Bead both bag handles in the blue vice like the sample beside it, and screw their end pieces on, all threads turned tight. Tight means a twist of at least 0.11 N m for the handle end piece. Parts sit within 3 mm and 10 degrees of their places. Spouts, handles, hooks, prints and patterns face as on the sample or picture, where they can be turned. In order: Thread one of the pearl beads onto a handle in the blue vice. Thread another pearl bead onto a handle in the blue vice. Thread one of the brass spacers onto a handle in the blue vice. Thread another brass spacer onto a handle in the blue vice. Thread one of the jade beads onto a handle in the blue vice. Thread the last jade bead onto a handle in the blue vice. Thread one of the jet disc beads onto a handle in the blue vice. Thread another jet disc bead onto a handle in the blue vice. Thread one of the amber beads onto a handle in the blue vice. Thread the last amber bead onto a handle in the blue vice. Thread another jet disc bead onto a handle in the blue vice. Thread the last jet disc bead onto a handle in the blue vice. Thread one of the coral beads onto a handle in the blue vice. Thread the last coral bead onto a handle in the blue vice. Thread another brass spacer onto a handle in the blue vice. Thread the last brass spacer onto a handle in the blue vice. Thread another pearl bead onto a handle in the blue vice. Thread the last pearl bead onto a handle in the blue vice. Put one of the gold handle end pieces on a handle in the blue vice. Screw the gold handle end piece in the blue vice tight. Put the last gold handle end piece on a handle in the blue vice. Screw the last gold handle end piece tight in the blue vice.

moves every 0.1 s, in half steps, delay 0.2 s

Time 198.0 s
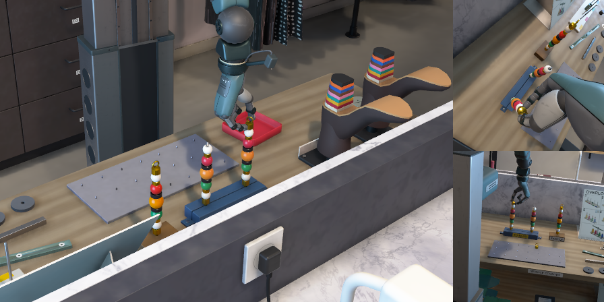C533 R515714612554580526428560465005t513532623i516558624m507545563e482586664

R502498512500604500500
R504498512500600500500t507513496
R506500510500594500500
R506500506500578500500
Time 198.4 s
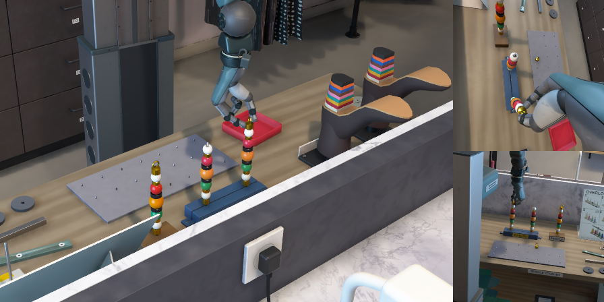C533 R515714614557580481424560525005t514532623i516558624m507545563e485583667

R504498504500556500500
R502500500500534500500t503507498i501495498
R502500496t499500500i500500501
R500498494t500498500i500502500
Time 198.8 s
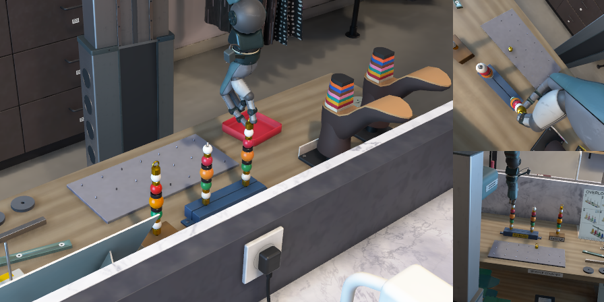C533 R516714614540580456446560559005t516532623i516559624m507545563e488583668

Rt500496500i500503500
R500500496498500500500t501492500i500508499m500500502
Ri500510500m500500504
R500500500500500500500t500496501i499509501m500500505
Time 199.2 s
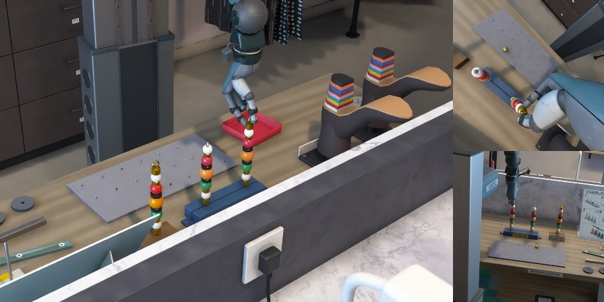C533 R516714614539580454448560561010t515529623i516563625m507545563e488583668

R500500500500492500500i500504501m500500506
R498500498500478500500t500499501i500500501m500500506
R496500494500456500500i500499500m500499505
R494500492500432500500m500500502
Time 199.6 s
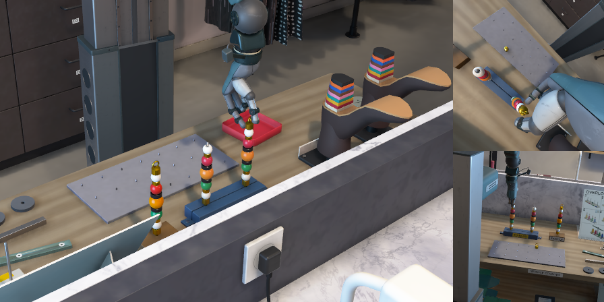C533 R516714614541580456446560559021t515523624i515572625m507545570e487583668

R494500492500414500500m500500501
R494500490500404500500m500499501
R498500488500398500500m500499501
R500500486500394500500
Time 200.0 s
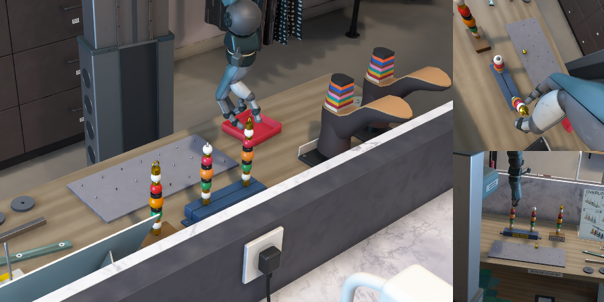C533 R516714613557580482424560524021t515522625i515571625m507544573e484584666

R502500488500392500500
R504500488500392500500
R506500490500392500500
R510500490498390500500
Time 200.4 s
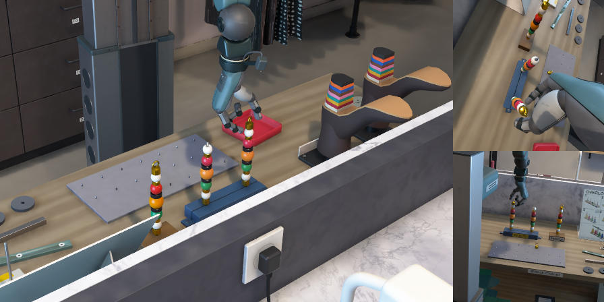C533 R516714612553580528429560463020t515522625i515571625m507543574e482588663

R512500492498386498500
R514500494500384500500
R514500498500384500500
R514500502500384500500
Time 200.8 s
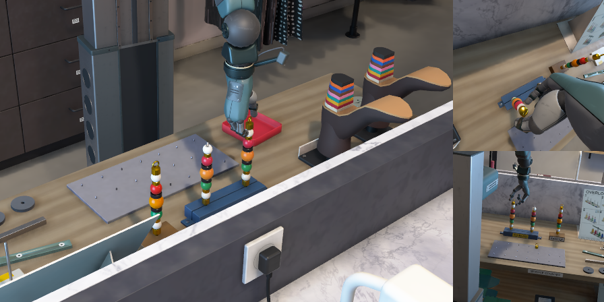C533 R516714611516580558479560423020t515522625i515571625m507543574e484595662

R514500504500382500500
R512500508500382500500
R512500510500382500500
R508500512500382500500
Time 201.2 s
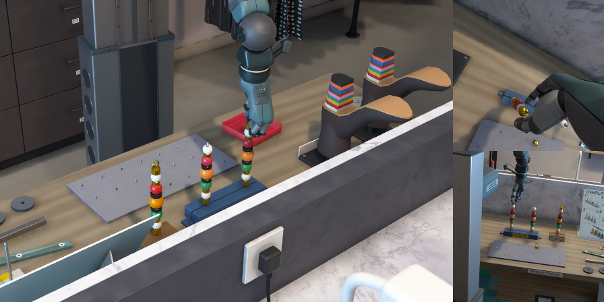C533 R517714611472580553537560430020t515522625i515571625m507543574e487599663

R506500514500382500500
R502498514500382500500
R500498514500382500500
R496500514500384500500
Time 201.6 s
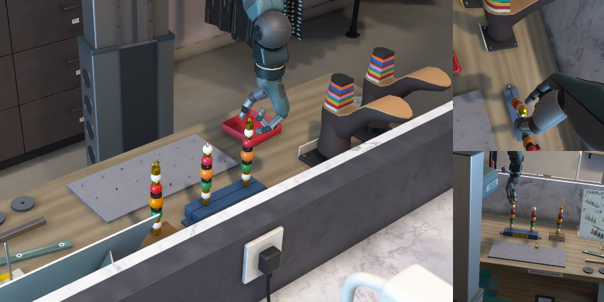C533 R518714612440580506579560492020t515522625i515571625m507543574e492597666

R492500512500386500500
R492500510500386500500
R490500508500388500500
R488500506500390500500
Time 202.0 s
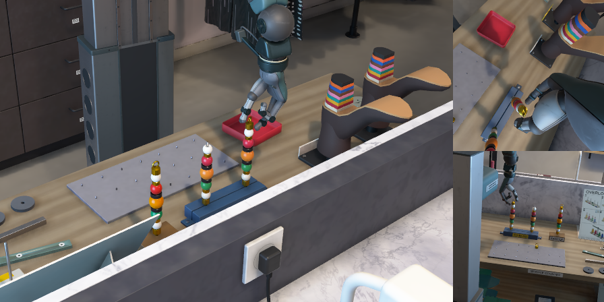C533 R518714613456580459558560554020t515522625i515571625m507543574e493590669

R486500504502396502500
R488498502502404502500
R490500502500420500500t500512500i500489500
R492500504500442500500t500505499i500496499
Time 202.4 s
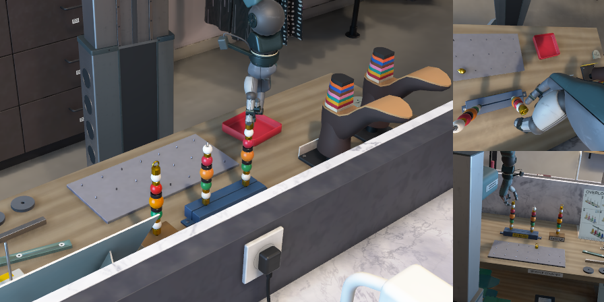C533 R517714614498580440502560580020t515522625i515571625m507543574e491585669

R494500504500466500500t500504500i500496500
R498500502500486500500t500502500i500498500
Rt501508498i501492498m500500499
Rt501514496i502487496m500500497
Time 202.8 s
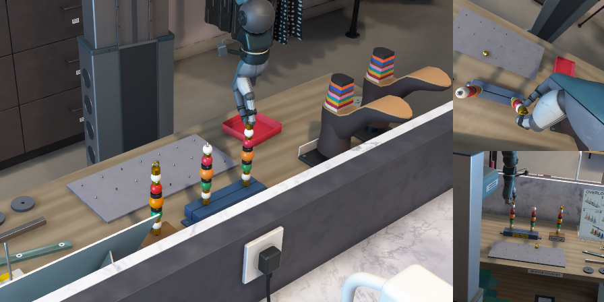C533 R516714614520580443473560575012t515528625i515565625m507543574e490584669

hold
R500500502500508500500t501510497i501492498m500500497
R502498502500522500500t502511497i501491498m500500497
R504498502500544500500t503513496i502490497m500500497
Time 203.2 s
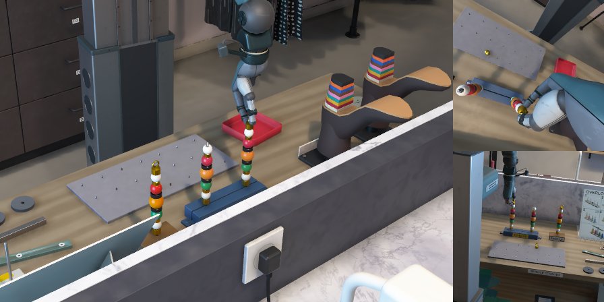C533 R516714614520580443473560575006t514532624i516560624m507543571e490584669

R510500502500570500500i502489496m500500497
R512500500498590500500t504515496i502488496m500500497
R514500498498602500500m500500497
R512500494498608500500m500500497
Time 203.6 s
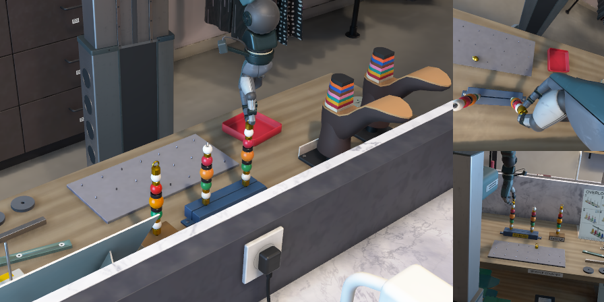C533 R517714614497580440503560580003t513533623i516559624m507544567e492586669

R510500492500612500500
R508500488500614500500t504508498i500494498m500501498
R506500486498616500500t504502500i499499500m500501500
R504500486498618500500i500499500m500500503
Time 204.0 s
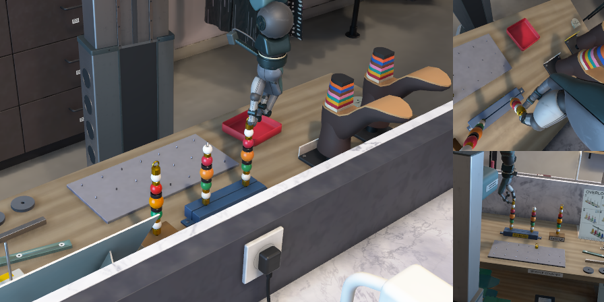C533 R519714613455580460559560554000t511535623i517557624m507544564e494593668

R500500484498618500500
R496500484498620500500t505505499i501497499m499500503
R494500486498620500500m499500502
R492500488498620500500
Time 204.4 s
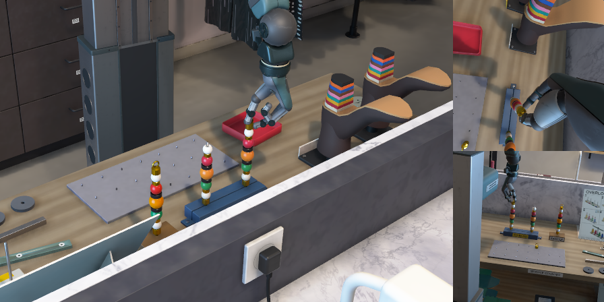C533 R519714612440580501580560500002t511534624i516558624m507544566e492598666

R488500488500622500500i500497500m500500501
R486500492500622500500
R486500494498620500500
R486500498498620500500t505506499
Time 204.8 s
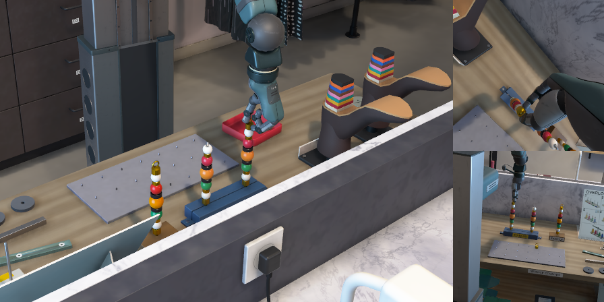C533 R517714610467579551543561433002t510534623i517557624m506544568e486599663

R486500502500620500500i500497499
R486500506500618500500
R488502508500616500500m500500499
R490500510500614500500m500500498
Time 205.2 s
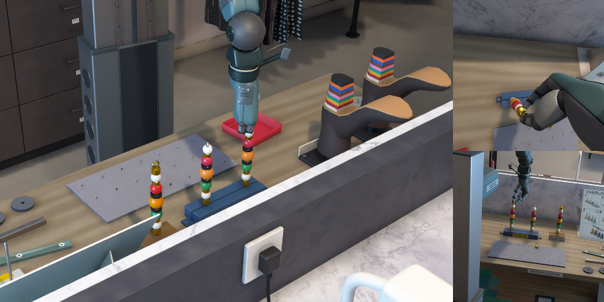C533 R516714611518580558477560424001t509534623i516557625m506544568e483593662

R494500512500612500500t506505499
R498502512500610500500t506504500i500498500
R500500512500610500500
R502500512502608500500t506503500
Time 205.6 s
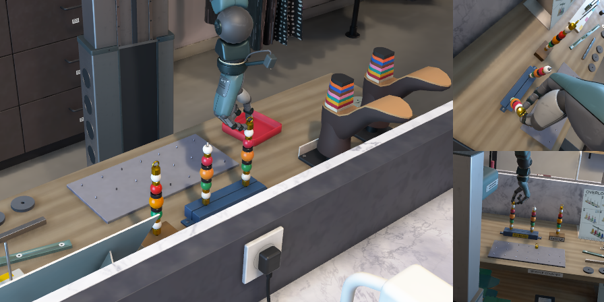C533 R514714612554580526428560465001t509535623i516557625m506544566e482586664

R506502512502606500500t506503500i500499500m500500501
R508502510500602500500t506502500i500500499m500500502
R508500508500596500500t506501500m500500503
R508500504500580500500i500501500m500500503
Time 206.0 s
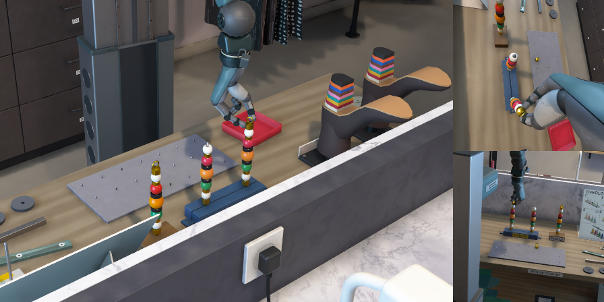C533 R515714614557580481424560525002t510534624i516558625m506544567e485583667

R506502502500558500500m500500503
R504502498500534500500t505500500i500501500
R504500494t505496500i500505500m500500502
R502500492500504500500t504491501i499510501m500500502
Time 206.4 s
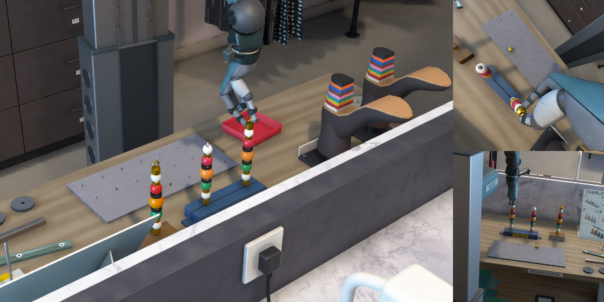C533 R516714615541580455446560559003t511534624i516559625m506544570e488583668

Rt504490501i499510501m500500502
Rt503492500i499508500m500500502
Rt501496500i500503500
hold
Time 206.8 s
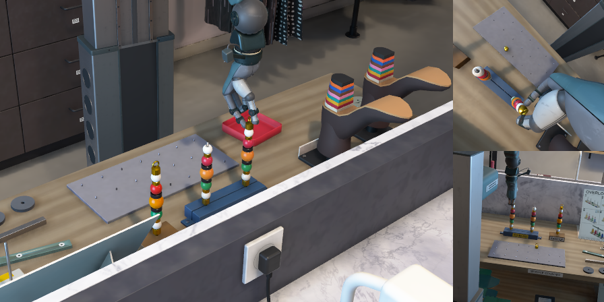C533 R516714614539580454448560561015t514526625i515568626m506544573e488583668

hold
R500500498500486500500
R498500496500468500500t500501500
R494500494500444500500
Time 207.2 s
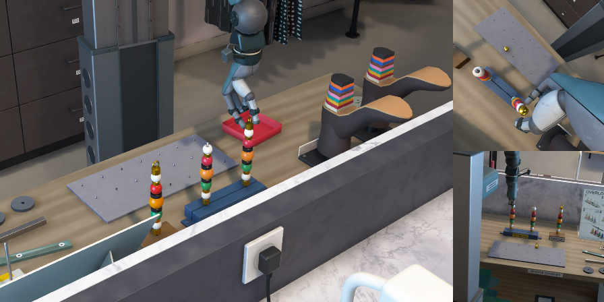C533 R516714614539580455448560560021t515522625i515571626m506544574e488583668

R494500492500422500500
R494500490500408500500
R496500488500400500500
R498500488500396500500
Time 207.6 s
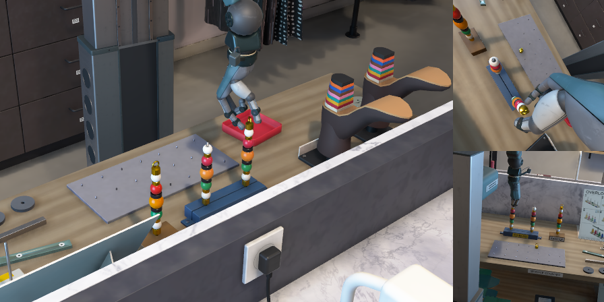C533 R516714613556580477426560530020t515523625i515571626m506544574e485584666

R500500488500394500500
R504500488500392500500
R506500488500392500500
R508500490500390500500
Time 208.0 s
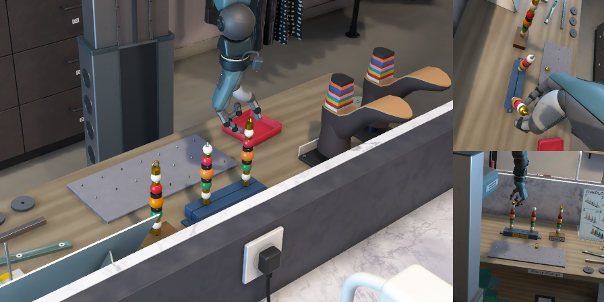C533 R516714612556580522426560471020t515523625i515571626m506544574e483588664

R510500490500388500500
R512500494500386500500
R514500496500386500500
R516500500498384498500
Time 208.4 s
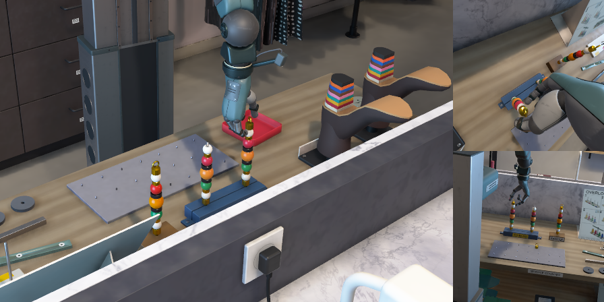C533 R516714611528580554463561429020t515523625i515571626m506544574e483593663

R514500504498382498500
R512500506500382500500
R512500508500382500500
R510500510500380500500
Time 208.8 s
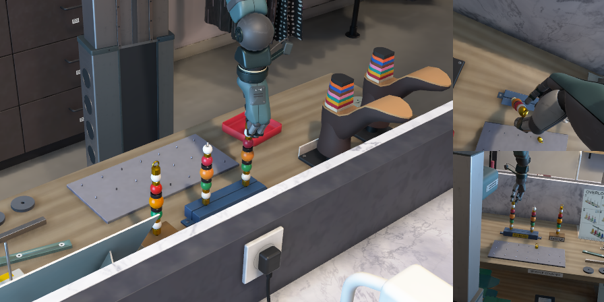C533 R517714611478580556529560426020t515523625i515571626m506544574e486598663

R506500512500380500500
R504500514500382500500
R502498514500382500500
R498500516500384500500
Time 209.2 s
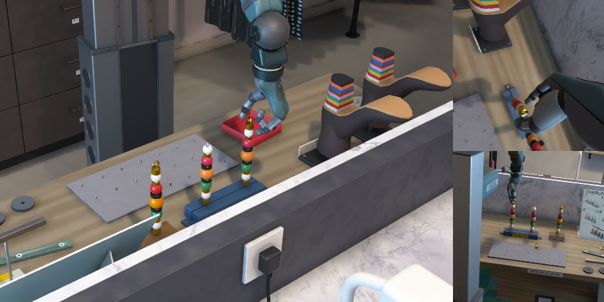C533 R518714612441580512578560483020t515523625i515571626m506544574e491598666

R494500514500386500500
R492500512502386500500
R490498510502388500500
R490500508500390500500
